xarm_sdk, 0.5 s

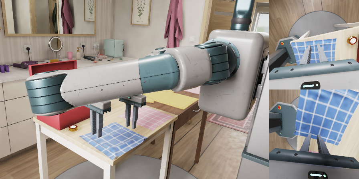R 441 83 51, 0 0 -100, 100 3 0, 26. L 485 277 68, 1 -3 -100, 100 -6 1, 25. Base. Camera -111 859 534, 55 -78 -30, -80 -59 7
right.set_servo_cartesian([440.7, 83.2, 50.5, -179.7, 0.1, 91.7])
right.set_gripper_position(175)
left.set_servo_cartesian([484.7, 276.6, 68.0, 179.5, 1.5, 86.3])
left.set_gripper_position(164)
base.move(0.0, 0.0, 0.0)

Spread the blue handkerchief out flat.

right.set_servo_cartesian([462.2, 86.0, 56.0, -179.8, 0.0, 84.9])
left.set_servo_cartesian([482.2, 263.7, 58.9, 179.7, 0.1, 84.3])
base.move(-0.2, 0.1, 0.0)
